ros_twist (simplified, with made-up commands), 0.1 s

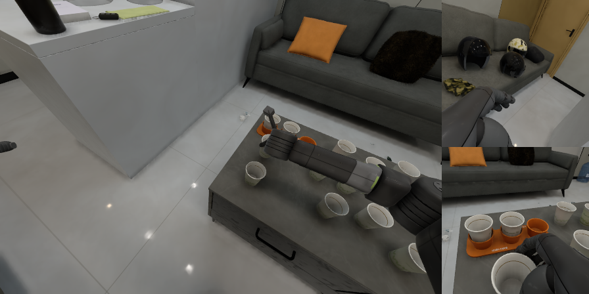R 711 -306 555, 50 13 -85, 25 -97 0, 60, tips 15 9 125, 21 84 125, 4 85 125, -12 80 122, -28 81 109. L 500 322 824, 80 22 -56, 27 -96 0, 96, tips 15 12 123, 21 -106 124, 4 -106 125, -13 -107 122, -28 -104 102. Base. Camera 328 -15 1030, 61 -15 -78, -14 -99 8

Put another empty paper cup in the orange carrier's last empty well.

right_twist: {linear: {x: 0.033, y: -0.207, z: 0.118}, angular: {x: -0.04, y: 0.01, z: -0.16}}
right_gripper: {position: 0.057}
right_thumb: {thumb_x: 0.000, thumb_y: 0.000, thumb_z: 0.000}
right_index: {index_x: 0.000, index_y: 0.000, index_z: 0.000}
right_middle: {middle_x: 0.000, middle_y: 0.000, middle_z: 0.000}
right_ring: {ring_x: 0.000, ring_y: 0.000, ring_z: 0.000}
right_little: {little_x: 0.000, little_y: 0.000, little_z: 0.000}
left_twist: {linear: {x: 0.000, y: 0.000, z: 0.000}, angular: {x: 0.00, y: 0.00, z: 0.00}}
left_gripper: {position: 0.096}
left_thumb: {thumb_x: 0.000, thumb_y: 0.000, thumb_z: 0.000}
left_index: {index_x: 0.000, index_y: 0.000, index_z: 0.000}
left_middle: {middle_x: 0.000, middle_y: 0.000, middle_z: 0.000}
left_ring: {ring_x: 0.000, ring_y: 0.000, ring_z: 0.000}
left_little: {little_x: 0.000, little_y: 0.000, little_z: 0.000}
cmd_vel: {linear: {x: 0.000, y: 0.000}, angular: {z: 0.00}}
